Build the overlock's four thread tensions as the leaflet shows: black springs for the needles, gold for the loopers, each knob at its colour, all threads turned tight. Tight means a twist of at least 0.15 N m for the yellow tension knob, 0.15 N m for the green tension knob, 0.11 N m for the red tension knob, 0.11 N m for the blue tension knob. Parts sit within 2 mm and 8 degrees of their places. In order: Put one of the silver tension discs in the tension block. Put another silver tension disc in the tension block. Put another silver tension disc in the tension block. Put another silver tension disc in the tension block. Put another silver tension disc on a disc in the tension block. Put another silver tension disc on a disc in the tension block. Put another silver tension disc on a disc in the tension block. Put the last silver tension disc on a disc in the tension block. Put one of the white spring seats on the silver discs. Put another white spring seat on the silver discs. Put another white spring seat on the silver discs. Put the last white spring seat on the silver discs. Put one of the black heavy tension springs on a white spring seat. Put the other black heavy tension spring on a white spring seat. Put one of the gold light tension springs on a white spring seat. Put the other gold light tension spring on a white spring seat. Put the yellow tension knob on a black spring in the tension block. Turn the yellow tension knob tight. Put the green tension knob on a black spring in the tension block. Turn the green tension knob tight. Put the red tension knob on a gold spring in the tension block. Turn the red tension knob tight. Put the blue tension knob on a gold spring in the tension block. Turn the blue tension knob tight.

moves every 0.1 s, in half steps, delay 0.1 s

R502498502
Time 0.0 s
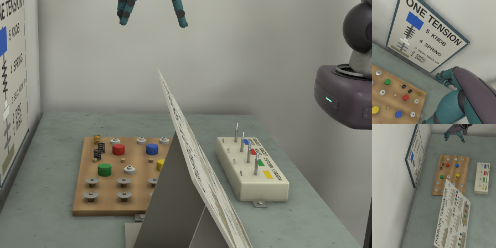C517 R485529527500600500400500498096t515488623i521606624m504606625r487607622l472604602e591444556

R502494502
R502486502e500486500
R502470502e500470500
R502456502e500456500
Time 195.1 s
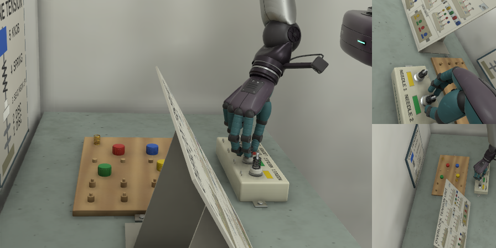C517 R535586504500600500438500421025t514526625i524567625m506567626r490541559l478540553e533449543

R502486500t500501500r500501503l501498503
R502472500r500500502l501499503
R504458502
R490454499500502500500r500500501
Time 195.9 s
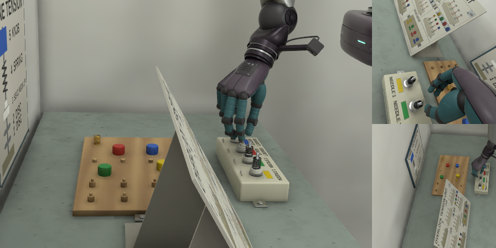C517 R528576502500600500435500424023t515528624i524566625m506566626r490540566l479539559e540438542

R383512480500520500500
R383524480500520500500
R387534480500520500500
R403544484500518502500
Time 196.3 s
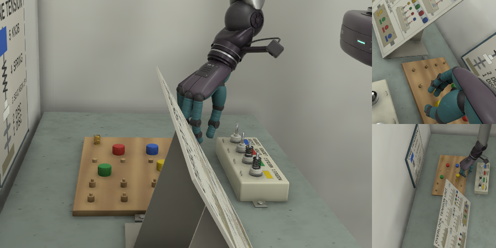C517 R510578499500600500427501432023t515528624i524566625m506566626r490540566l479539559e537441539

R431550488500516502500
R460544493500512502500
R482530496
R494514501
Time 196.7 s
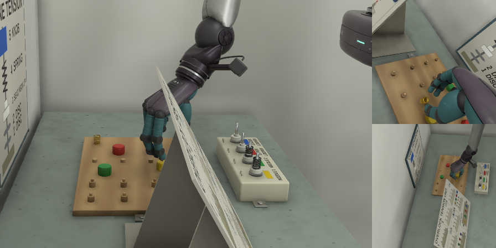C517 R495588496501600500420500440023t515528624i524566625m506566626r490540566l479539559e529451533

hold
R502500502
hold
hold
R504512500
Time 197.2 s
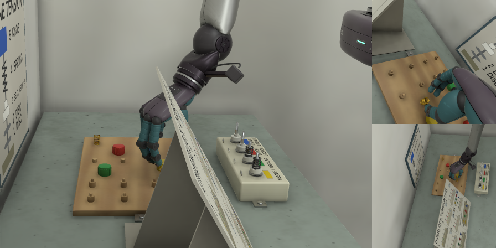C517 R494589496500600500420500440023t515528624i524566625m506566626r490540566l479539559e529452533

R504524500
R504534500
R502532502
R502526502
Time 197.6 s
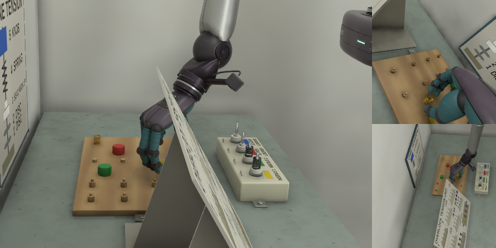C517 R495594496500600500420500440023t515528624i524566625m506566626r490540566l479539559e526457532

R502516502
R502508500
hold
hold
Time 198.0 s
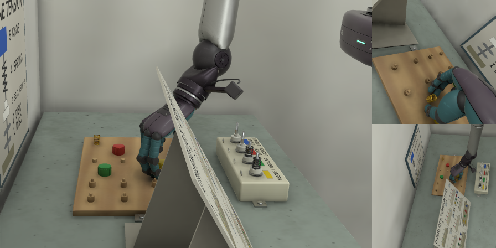C517 R495596496500600500420500440023t515528624i524566625m506566626r490540566l479539559e525459532

hold
Rt500505500i500495500m500495500
hold
Rt500505500i500494500m500494500
Rt500505500i500494500m500494500
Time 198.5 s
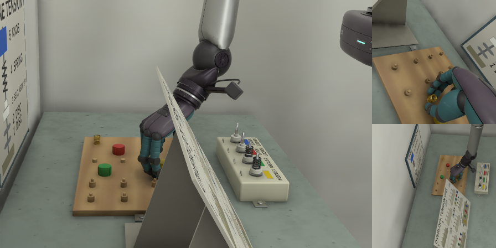C517 R495596496500600500420500440013t515532625i524561626m506561626r490540566l479539559e525459532

Rt500505500i500494500m500494500
Rt500505500i500494500m500494500
Rt500503499i499498499m500498499
Rt501508497i499497498m500497497r500500498l500500499
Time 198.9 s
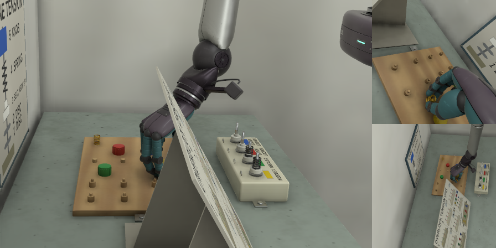C517 R494596496500600500420500440007t515534625i525556626m506557627r490540566l479539559e525459532

Rt501512496i498496498m500496497r500500497l500500497
Rr500500497
R502494502t501510497i499495498r500500497l501501497
R502486502i499494498r500500497
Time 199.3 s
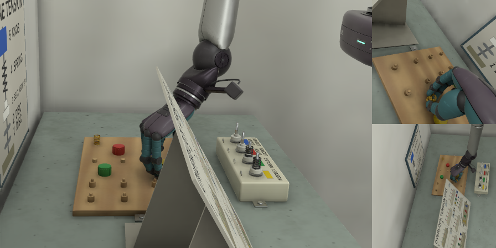C517 R495596496500600500420500440006t515535624i524557626m506557625r490540563l479539556e525459532

R502472500r500500497l501501498
R502458500r500500497l500500498
R510444505
R523432514r500501497l500500498
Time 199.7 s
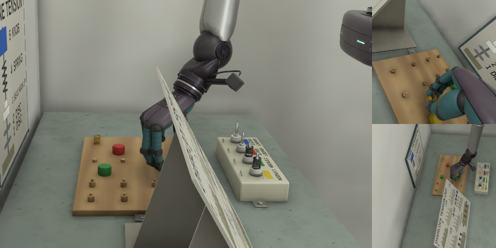C517 R495590496500600500420500440006t515535624i524557626m506557625r490540559l479540553e528453532

R546428528
R577432543
R600446555r499501499l500501499
R613460562
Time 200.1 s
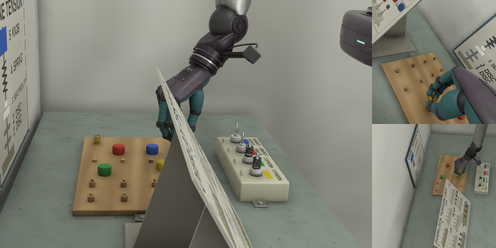C517 R504579501500600500420500440006t515535624i524557626m506557625r490541557l479540552e535443536

R617476566
R619488566r500501499l500501499
R609498560
R590506548
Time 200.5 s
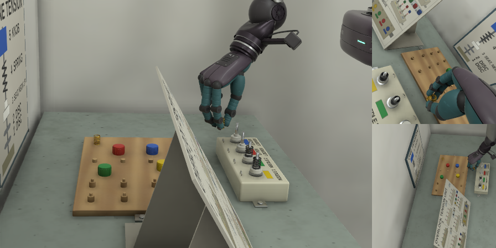C517 R527575514499600500420500440006t515535624i524557626m506557625r490542556l478542551e544436547

R561512533
R531512517
R512508505
hold
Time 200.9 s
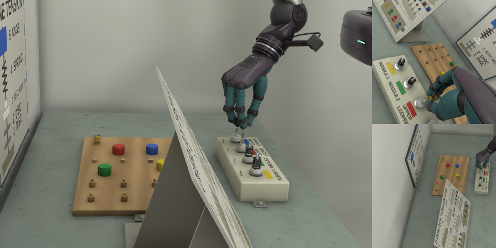C517 R534577519500600500420500440006t515535624i524557626m506557625r490542556l478542551e544439551

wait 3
R502500500
R500502500
R500504500
R500506500
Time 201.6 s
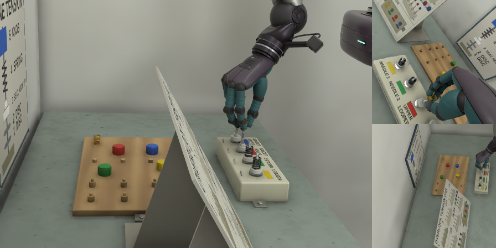C517 R534577519500600500420500440006t515535624i524557626m506557625r490542556l478542551e543439551

R502506500
R502506500
R502508500
R502510500
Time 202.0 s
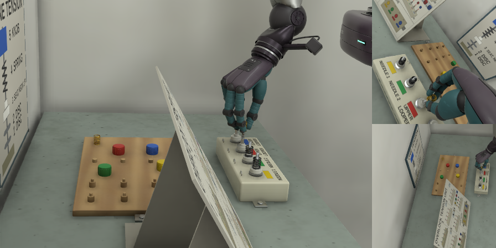C517 R534578519500600500420500440006t515535624i524557626m506557625r490542556l478542551e542441551

R502512500
R502512500
R502512500
R502514500
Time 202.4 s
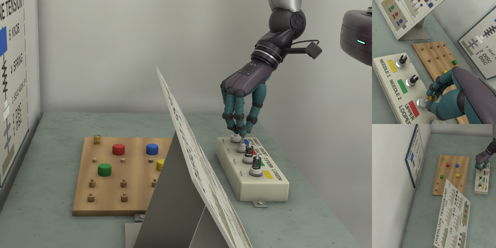C517 R534581519500600500420500440006t515535624i524557626m506557625r490542556l478542551e540444552

R502514500
R502514500
R502512500
R500512500
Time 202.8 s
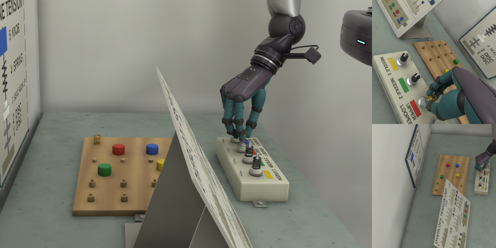C517 R534583518500600500420500440006t515535624i524557626m506557625r490542556l478542551e538447552

R500508500
R502504498
R504500500
R506500501
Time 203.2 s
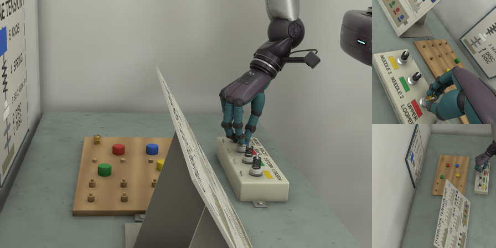C517 R534585518500600500420500440006t515535624i524557626m506557625r490542556l478542551e537448552

R504500504
hold
R498500502
hold
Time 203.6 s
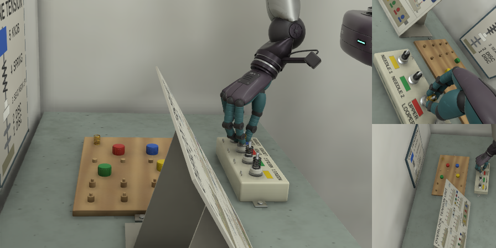C517 R534585519500600500420500440006t515535624i524557626m506557625r490542556l478542551e537448553

R500502498
R502506498
hold
hold
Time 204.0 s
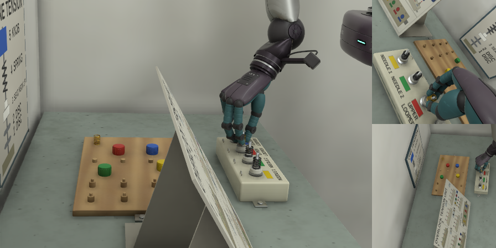C517 R534586518500600500420500440006t515535624i524557626m506557625r490542556l478542551e536450552

hold
Rt500508498i499496499m500497499r500501500
Rt500503499i500498499m500499499
Rt500499500i500501500m500501500r500499500
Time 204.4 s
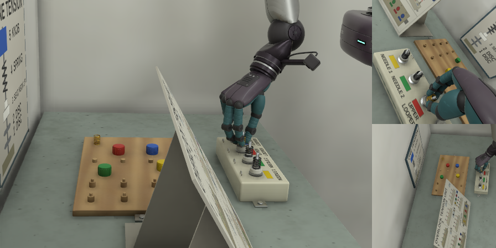C517 R534586518500600500420500440006t515535624i524557626m506557625r490542556l478542551e536450552

Rt500497500i500503500m500503500r500499500
Rt500495500i500505500m500505500
Rt500493500i500508500m500508500r500499502l500499501
Rt500495500m500506500r500499506l501498505
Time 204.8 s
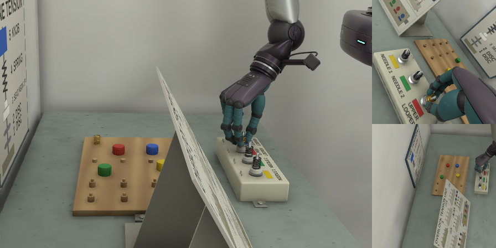C517 R534586518500600500420500440013t515532625i524560626m506560625r490542556l478542551e536450552

Rt500498500i499503500m500503500r500499505l500498504
Rl501499505
Rr500500502l500499504
R502498500r500500502l501499504
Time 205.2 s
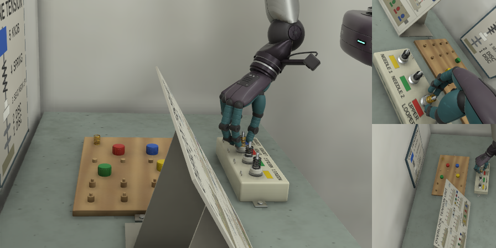C517 R534586518500600500420500440023t515528625i524566626m506566625r490541561l478540555e536450552

R502490500r500500502l500500502
R504478500r500500502l500500501
R502464500r500500502
R500454502r500500502
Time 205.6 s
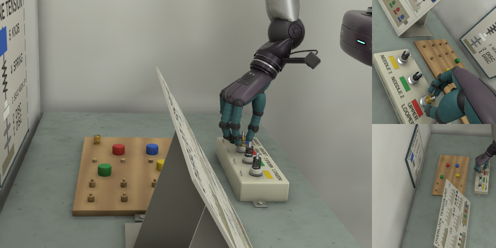C517 R534584518500600500420500440023t515528625i523566626m506566625r490541564l478539559e538446552

R475456508500498500500
R448466516500494500500
R414480525500490500500
R393490531500486500500
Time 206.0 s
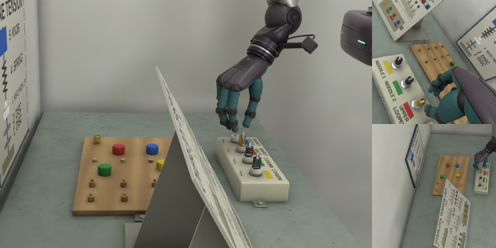C517 R528577520500600500421500438023t515528625i523566626m506566625r490541566l478539559e546438553

R381496534500486500500
R376500536500486500500e506526547
R376502537500486502500e486532523
R378506538500484502500
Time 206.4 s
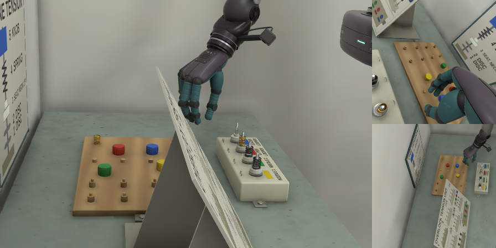C517 R509576525500600500426500432023t515528625i523566626m506566625r490541566l478539559e547440559

R381510534500484500500
R381512532500484500500
R381516532500484500500
R381518534500484500500
